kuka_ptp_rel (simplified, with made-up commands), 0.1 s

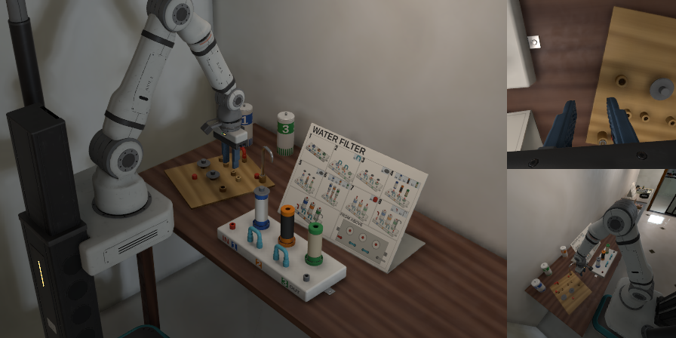R joints 0 26 129 -1 26 1, 456 0 152, -2 -1 -100, 0 100 -1, 34. Torso joints 538. Base. Camera -796 -1515 1375, 56 63 -54, 75 -67 0

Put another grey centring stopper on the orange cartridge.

PTP_REL {A1 -3.01, A2 1.85, A3 -1.15, A4 -0.36, A5 -0.93, A6 3.34}
